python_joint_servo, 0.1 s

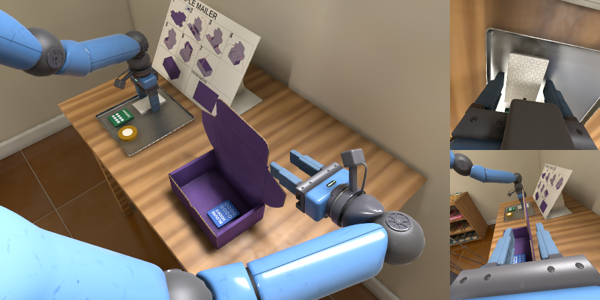R joints 22 19 77 76 -108 91, 534 -174 275, 7 96 -26, 100 -8 -1, 40. L joints 24 32 38 0 -70 -24, 544 426 18, 0 0 -100, 1 -100 0, 74. Torso joints 768. Base. Camera 203 -388 774, 41 49 -77, 76 -64 0
right.servo_j([0.378, 0.325, 1.340, 1.328, -1.885, 1.595])
right.gripper.move(0.040)
left.servo_j([0.427, 0.561, 0.659, 0.002, -1.222, -0.415])
left.gripper.move(0.074)
torso.move(0.768)
base.move(0.000, 0.000, 0.000)

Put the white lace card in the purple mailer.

right.servo_j([0.378, 0.324, 1.341, 1.328, -1.886, 1.596])
left.servo_j([0.426, 0.565, 0.650, 0.002, -1.215, -0.419])
left.gripper.move(0.070)
